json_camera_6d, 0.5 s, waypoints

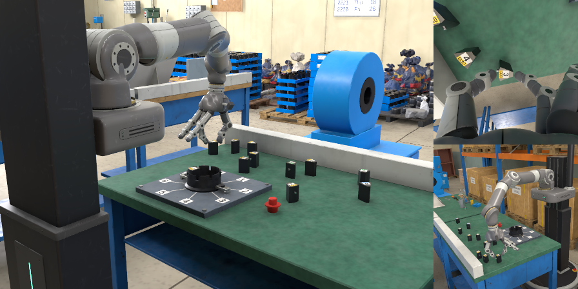R -15 -24 1798, -7 97 21, -83 6 -55, 38, tips 0 -32 176, 30 124 158, 0 29 178, -30 121 160. Base. Camera 512, -1 -96 -26
{"arm": {"position": [-0.015, -0.024, 1.798], "rotation": [0.550, 0.217, -0.806, -0.832, 0.061, -0.551], "gripper": 0.038, "thumb": [0.000, -0.032, 0.176], "index": [0.030, 0.124, 0.158], "middle": [0.000, 0.029, 0.178], "ring": [-0.030, 0.121, 0.160]}, "base": [0.000, 0.000, 0.000]}

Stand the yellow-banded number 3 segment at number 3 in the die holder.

{"arm": {"position": [-0.014, -0.017, 1.799], "rotation": [0.550, 0.210, -0.808, -0.833, 0.065, -0.550], "gripper": 0.036, "thumb": [0.000, -0.031, 0.176], "index": [0.030, 0.126, 0.156], "middle": [0.000, 0.029, 0.179], "ring": [-0.030, 0.125, 0.157]}, "base": [0.000, 0.000, 0.000]}
